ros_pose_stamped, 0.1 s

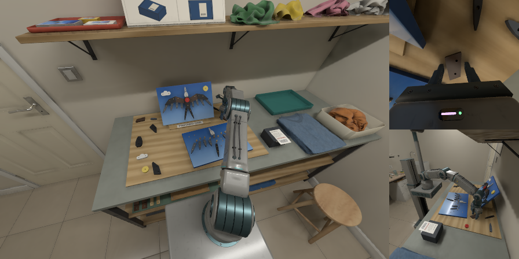R 700 -291 852, -1 1 -100, 54 -84 -1, 50. Base. Head -14 47. Camera 1 130 1543, 66 -17 -73, -25 -97 0
pose: {position: {x: 0.7003, y: -0.2907, z: 0.8521}, orientation: {x: -0.959, y: -0.284, z: 0.001, w: 0.005}}
gripper: {position: 0.0503}
base: {forward: 0.0000, left: 0.0000, turn_left: 0.000}
head: {pan: -0.253, tilt: 0.821}

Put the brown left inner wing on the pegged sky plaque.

pose: {position: {x: 0.6994, y: -0.2905, z: 0.8520}, orientation: {x: -0.959, y: -0.284, z: 0.001, w: 0.005}}
gripper: {position: 0.0213}
head: {pan: -0.252, tilt: 0.822}
